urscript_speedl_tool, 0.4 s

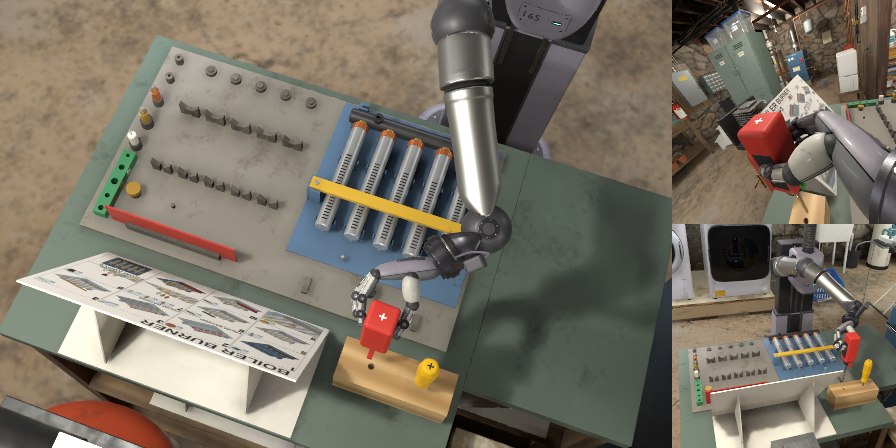R 86 1073 303, -33 36 -87, -93 0 36, 36, tips 13 11 104, 18 59 106, 4 60 105, -10 61 101. Base. Camera 1344, 2 92 39, 100 -3 0

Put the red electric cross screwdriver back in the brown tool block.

speedl(in_tool([-0.013, -0.003, 0.012, 0.01, 0.01, -0.01]), a=5)
rq_move(187)
set_thumb([0.000, 0.000, 0.000])
set_index([0.000, 0.000, 0.000])
set_middle([0.000, 0.000, 0.000])
set_ring([0.000, 0.000, 0.000])
set_base([0.000, 0.000, 0.000])
